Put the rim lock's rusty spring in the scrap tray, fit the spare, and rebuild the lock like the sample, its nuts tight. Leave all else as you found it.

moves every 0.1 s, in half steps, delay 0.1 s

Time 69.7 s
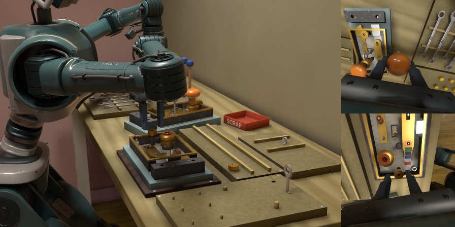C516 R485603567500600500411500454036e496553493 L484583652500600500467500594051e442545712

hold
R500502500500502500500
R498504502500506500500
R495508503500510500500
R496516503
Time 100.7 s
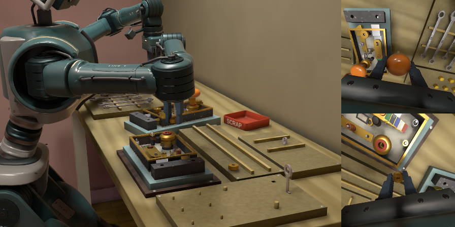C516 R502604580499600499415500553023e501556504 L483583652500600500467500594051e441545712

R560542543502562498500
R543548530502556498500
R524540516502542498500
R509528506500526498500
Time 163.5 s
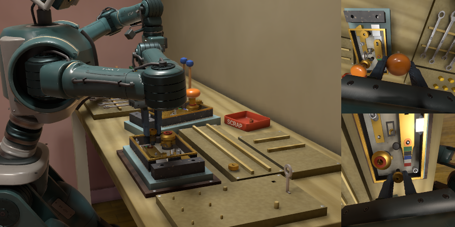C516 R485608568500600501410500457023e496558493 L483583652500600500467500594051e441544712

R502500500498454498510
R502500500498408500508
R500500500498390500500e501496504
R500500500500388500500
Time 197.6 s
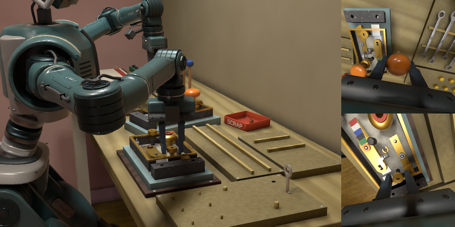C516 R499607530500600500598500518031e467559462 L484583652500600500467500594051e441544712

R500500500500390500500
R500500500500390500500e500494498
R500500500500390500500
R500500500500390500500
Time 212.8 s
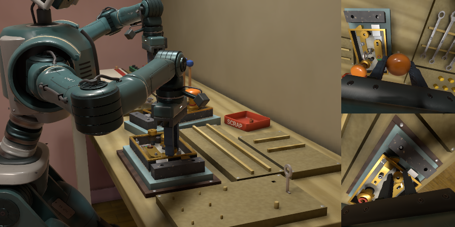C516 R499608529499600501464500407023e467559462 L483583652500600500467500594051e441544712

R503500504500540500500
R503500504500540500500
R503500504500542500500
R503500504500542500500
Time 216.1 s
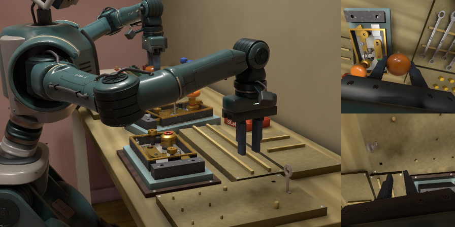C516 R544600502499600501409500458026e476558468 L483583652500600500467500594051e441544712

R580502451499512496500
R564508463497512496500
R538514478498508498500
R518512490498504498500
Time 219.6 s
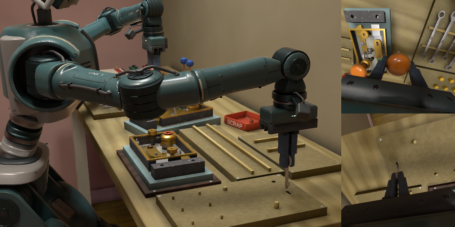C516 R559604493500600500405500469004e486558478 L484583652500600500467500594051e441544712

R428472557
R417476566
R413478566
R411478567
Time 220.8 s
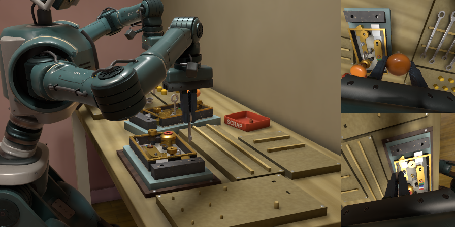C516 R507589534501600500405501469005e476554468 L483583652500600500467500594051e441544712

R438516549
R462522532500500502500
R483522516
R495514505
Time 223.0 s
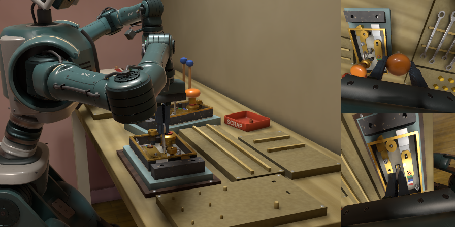C516 R493600546500600500405500469004e481558472 L484583652500600500467500594051e441544712

R500510502
R500512502
R500512502
R500510502
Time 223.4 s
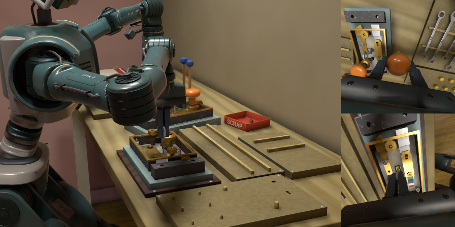C516 R493603546500600500405500469004e481559473 L483583652500600500467500594051e441544712

R500500500
hold
hold
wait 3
R500500502500500500521 L502498489
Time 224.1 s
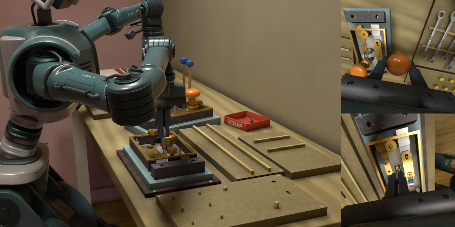C516 R493603546500600500405500469005e481559472 L484583652500600500467500594051e441544712

L503498473
R500494500 L506498450
R500484498 L508498429
R500470500 L511496410
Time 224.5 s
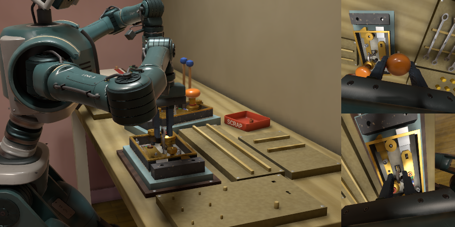C516 R493602546500600500405500469025e481559473 L484583647500600500467500594051e447542710

R500460498 L512496398e580470433
R501460484 L513496393e578468423
R501464463 L513496393500502500500e573474418
R503472434 L515496391e568478411
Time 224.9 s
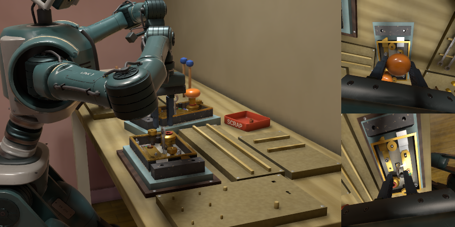C516 R493594545500600500405500469026e480556472 L487582625500600501467499594051e464537696

R505478411 L515496391e559480409
R503484402 L513494391498500498500e550482404
R503486402502500502500 L513494393e543488402
R505486401 L514496395e535488399
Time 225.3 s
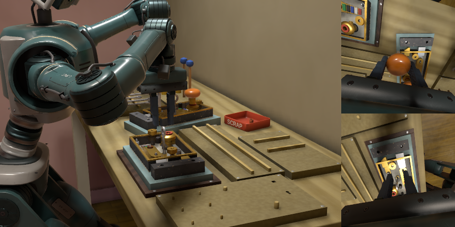C516 R494589527500600500405500469026e465555460 L490582601500600501468499595051e477532675

R505486403 L515498393e526490397
R505488411 L515496393e520492394
R503490426 L514496395
R504494448 L512500406500502498500
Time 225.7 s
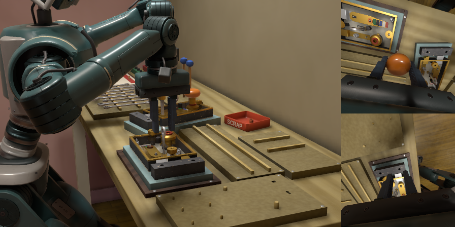C516 R495586505499600501405500469026e446555453 L493581577500600500468500595051e484530651

R502496469 L511506422
R501498485 L508510449
L505512475498500500500
L504508491
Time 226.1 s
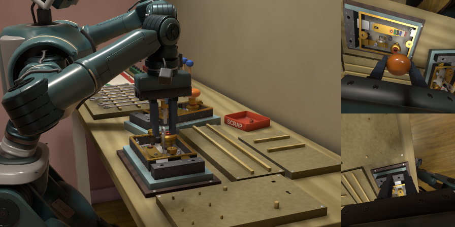C516 R495585497499600500405500469026e441555452 L495583560500600501468500595051e484531634

hold
hold
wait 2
L504500501
L506500501500498500500
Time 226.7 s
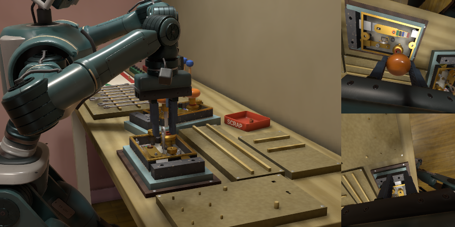C516 R496585497499600500405499469026e441555452 L495584559500600500468500595051e485532633

L506502501
L504504501500498500500
L502506500
L500508500
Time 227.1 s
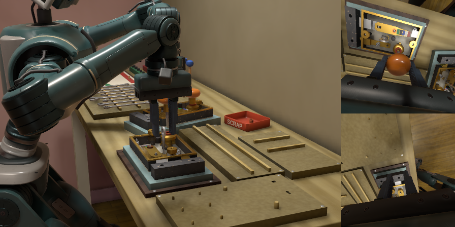C516 R496585497499600500405499469026e441555452 L497584559500600500467500595051e485532633

L498510500
L500510500
L500508500
L500508500
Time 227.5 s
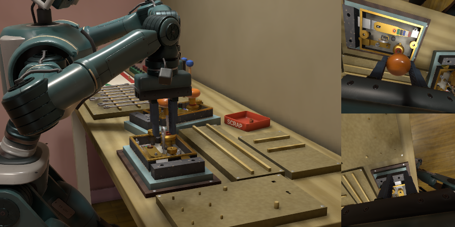C516 R496585497499600500405500469026e441555452 L497587559500600500467500594051e485534633

L498510500
L500510500
L500510500
L498508500
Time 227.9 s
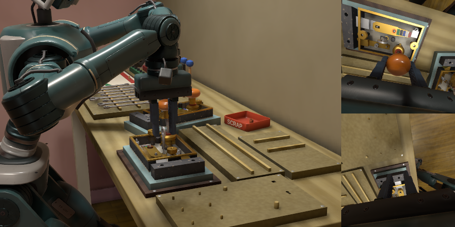C516 R496585497499600500405499469026e441555452 L497589559500600500467500594051e486535633

L496506501
L496504503
L496504503
L496504501
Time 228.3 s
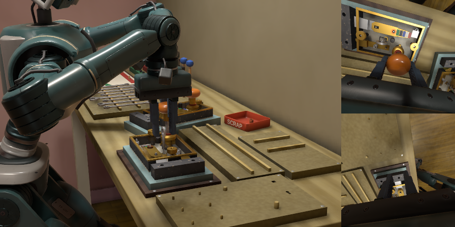C516 R496585497499600500405500469026e441555452 L496591559500600500467500594051e486535634

L498504500
L500504500
L502504500
L502506500
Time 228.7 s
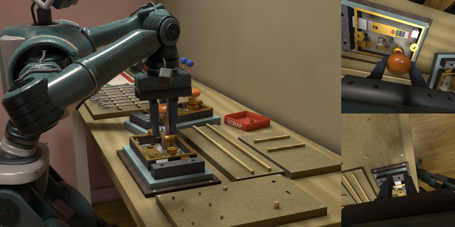C516 R496585497499600500405500469026e441555452 L496592560500600500467500594051e486536634

L500508498
L500508498
L500510500
L500510500
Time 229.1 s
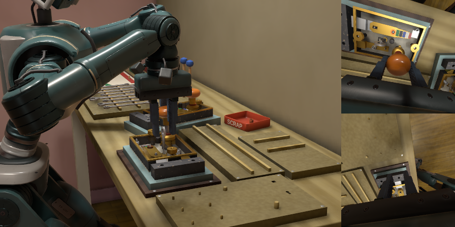C516 R496585497499600500405500469026e441555452 L496594559500600500467500594051e486537634

L500508500
L500508500
L500510500
L500510500
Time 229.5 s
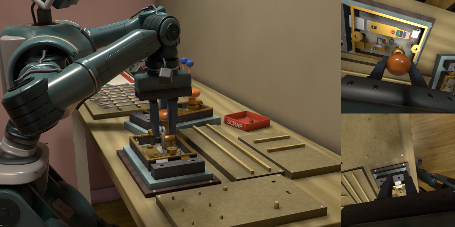C516 R496585497499600500405500469026e441555452 L496596559500600500467500594051e486538634

L498508500
L498508500
L500510500
L502510500
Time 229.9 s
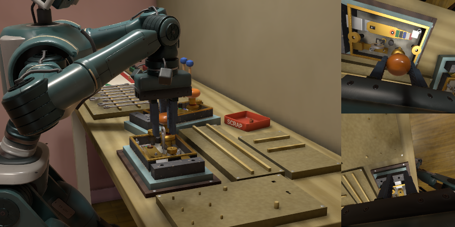C516 R496585497499600500405500469026e441555452 L496598559500600500467500594051e487539634

L500508500
L500510502
L500500500
hold
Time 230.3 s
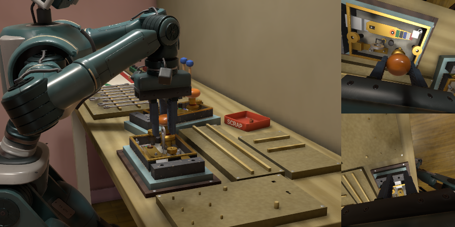C516 R495585497500600500405500469026e441555452 L496599559500600499467501594051e487539634

hold
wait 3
L500502502
L500504502
hold
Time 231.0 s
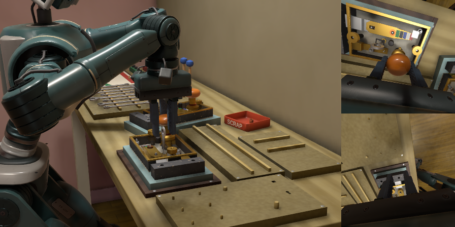C516 R495585497500600500405500469026e441555452 L496599559500600500467500594051e487539634

hold
L500500500
hold
hold
hold
L500498500
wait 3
L500500500500500500521
hold
hold
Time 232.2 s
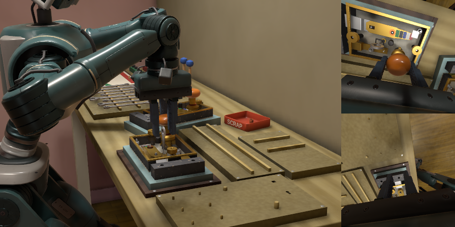C516 R496585497499600500405500469026e441555452 L496599559500600500467500594052e487539634

hold
hold
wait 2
L500496500
L500488500
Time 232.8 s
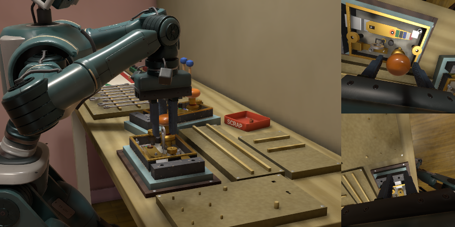C516 R495585497499600500405500469026e441555452 L496599559500600500467500594072e487539634

L500474500
L501462504500500500508
L499456515
L496456533
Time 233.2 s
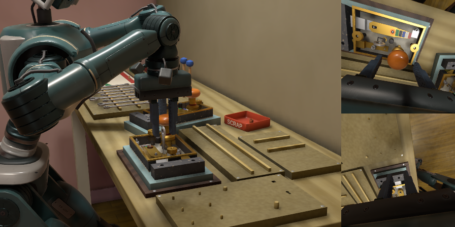C516 R495585497499600500405500469026e441555452 L496592560500600500467500594079e486537634

L490458563
L487460588
L487460598
L487464598
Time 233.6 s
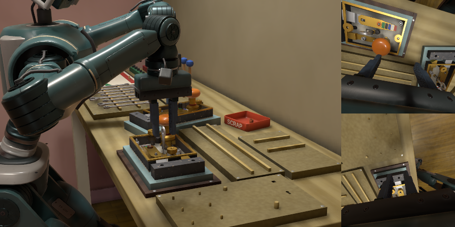C516 R496585497499600500405500469026e441555452 L494583575500600500467501594080e485532647

L487468588
L488474574
L492482551
L496490529e487492525
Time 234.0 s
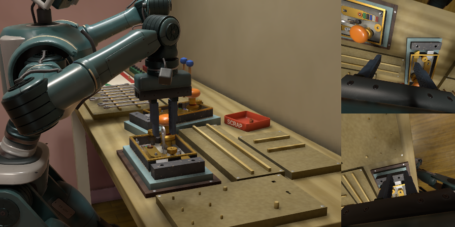C516 R495585497500600500405500469026e441555452 L491577593501600499467501594080e481530666

L498496513
L501498504
hold
L500500500
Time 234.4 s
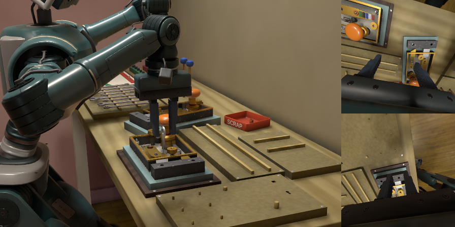C516 R495585497500600500405500469026e441555452 L491576596500600500467500594080e479529669

hold
hold
hold
hold
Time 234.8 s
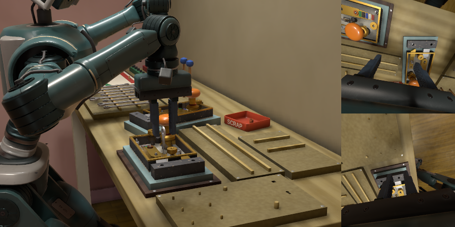C516 R496585497500600500405500469026e441555452 L491576596500600500467500594080e479529669

hold
hold
hold
hold
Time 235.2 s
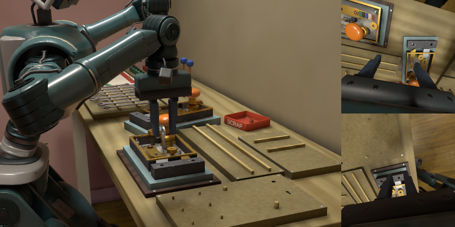C516 R496585497500600500405500469026e441555452 L491576596500600500467500594080e479529669

done
